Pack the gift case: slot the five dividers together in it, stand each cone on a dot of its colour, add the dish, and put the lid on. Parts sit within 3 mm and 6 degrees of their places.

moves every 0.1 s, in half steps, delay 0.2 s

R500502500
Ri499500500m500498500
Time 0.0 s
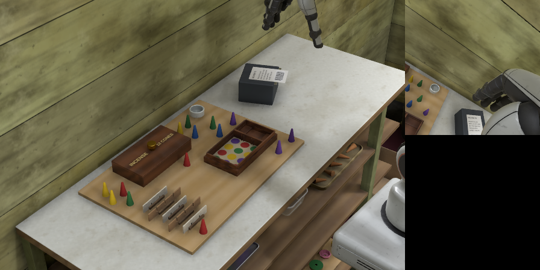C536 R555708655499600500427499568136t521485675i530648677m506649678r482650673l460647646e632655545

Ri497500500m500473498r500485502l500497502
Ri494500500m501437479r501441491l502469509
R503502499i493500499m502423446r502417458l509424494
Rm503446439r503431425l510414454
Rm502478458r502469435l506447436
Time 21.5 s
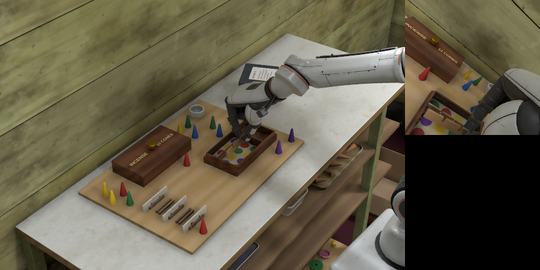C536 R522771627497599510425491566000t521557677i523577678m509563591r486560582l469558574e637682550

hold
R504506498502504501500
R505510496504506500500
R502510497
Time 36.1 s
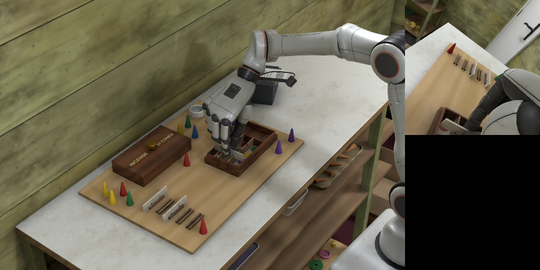C536 R512777619492600495432491428000t522556677i524575678m509564589r485561579l469560572e605687579

R503516499
R502514501500500500500
hold
hold
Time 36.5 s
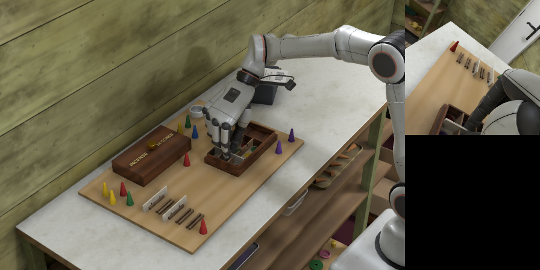C536 R512780619492600495432491427000t522556677i524575678m509564589r485561579l469560572e604687580

R501500498
hold
hold
hold
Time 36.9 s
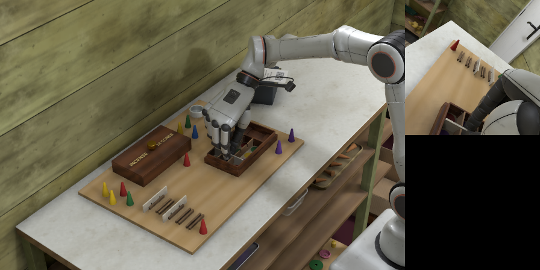C536 R512781619492600495432491427000t522556677i524575678m509564589r485561579l469560572e604687580

R503502499t502508498i501493498
R503504499t500501500i500499500
Rt500499500i500501500
Rt500498500i500501500
Rt500498499i500502499
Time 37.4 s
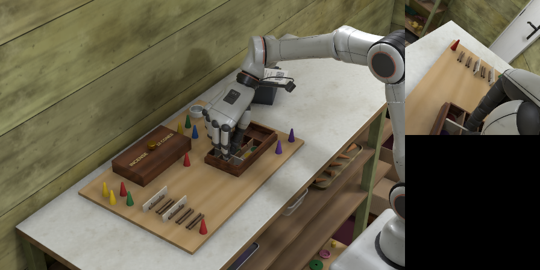C536 R512781619492600495432491427000t522555677i524576679m509564589r485561579l469560572e604687580

Rt501497500i500502500
Rt500495500i499507500m500499506r500498505l501497503
Rt499496500i498505500l500498504
Rt499498500m500499511r501496506l501497508
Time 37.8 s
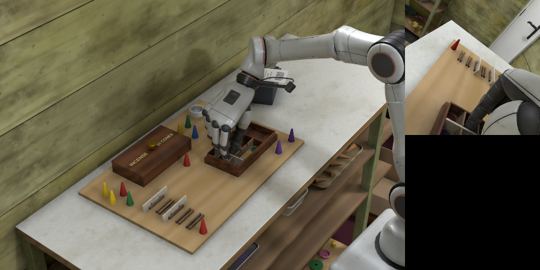C536 R512781619492600495432491427000t523552677i524579679m509563590r485560580l469559573e604687580

R500498500t499501500i499500500r500499507l501499505
R500484500m500501506
R501468498500502500500m500500503r500500506l501500502
R494462487500512500500m500500503r500500503l500500502
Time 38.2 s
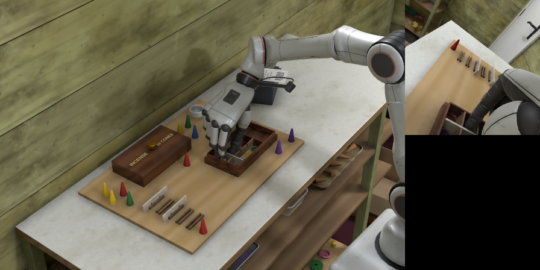C536 R512780619492600495432491427001t521550677i522582678m509562601r486557589l469556580e604687580

R483466471500524500500r500500503l500500502
R476478462500532500500m500500502r500500502l500500503
R474492458500534500500m500500502
R474502458500536500500
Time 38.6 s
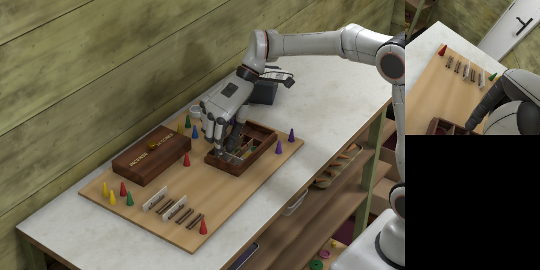C536 R508772613492600496421491439000t521551677i522582678m509562604r486557593l469556583e609684573

R472504457501538503500l501499501
R474506458501536503500
R473506455502536501500
R474506458502536501500
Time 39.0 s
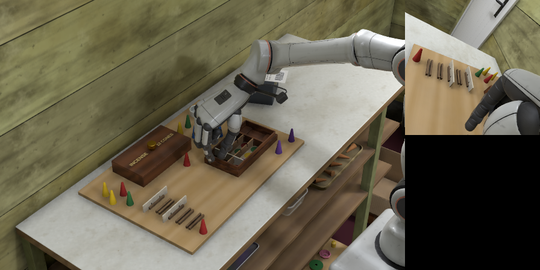C536 R502773604492600497407491463000t521551677i522582678m509562605r486557594l470555585e615682565

R474506458501536503500
R474506458501536503500
R473506460502536501500
R474504463502534501500
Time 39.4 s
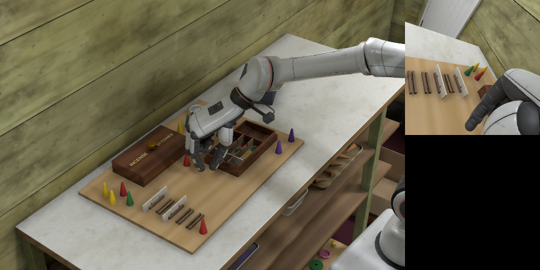C536 R495774594492600500401492494000t521551677i522582678m509562605r486557594l470555585e621681560

R479504466502530501500
R480504467501528503500
R480504471501526503500
R480504471500524500500
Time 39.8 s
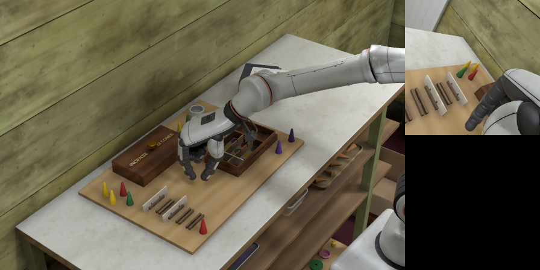C536 R490775588492600502401492514000t521551677i522582678m509562605r486557594l470555585e622681558

R480504471500524500500
R479502469502526501500
R479502469502528501500
R476504466500532500500
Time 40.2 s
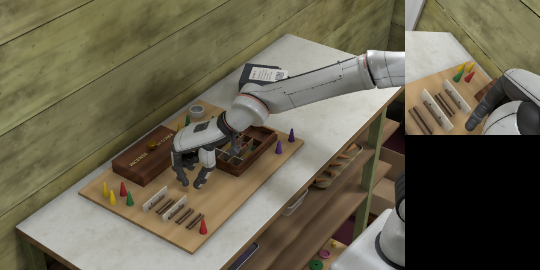C536 R485775580492600503407492535000t521551677i522582678m509562605r486557594l470555585e620681558

R473506464500534500500
R474504463500534500500
R474504465501532503500
R479502473501526503500
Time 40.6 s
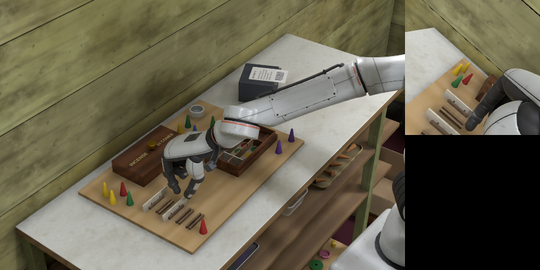C536 R480776573494600504417492555000t521551677i522582678m509562605r486557594l470555585e612682557

R488502481500518500500
R495502490500510500500
hold
hold
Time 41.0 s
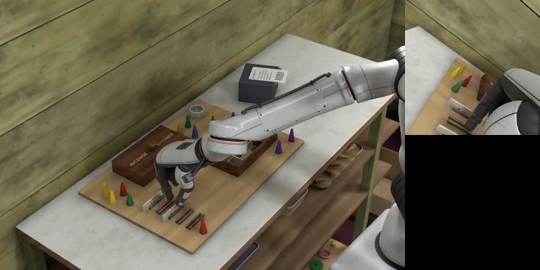C536 R476776568493600506426491567000t521551677i522582678m509562605r486557594l470555585e606683555

hold
hold
R503514499
R503528499
R502532501
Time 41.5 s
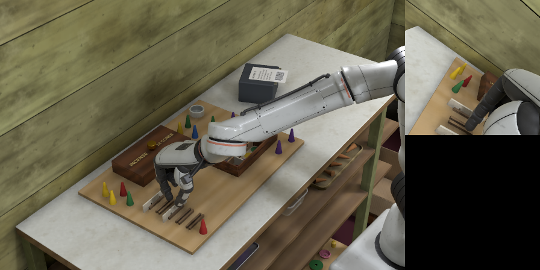C536 R476778568493600506426491567000t521551677i522582678m509562605r486557594l470555585e606683555

R503526502
R503516502
R502506501500502500500
hold
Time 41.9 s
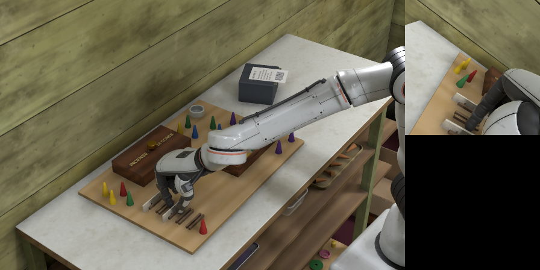C536 R476783568493600506426491566000t521551677i522582678m509562605r486557594l470555585e604684555

R503500499
hold
hold
R502502501t500505500i501494500
R502504501
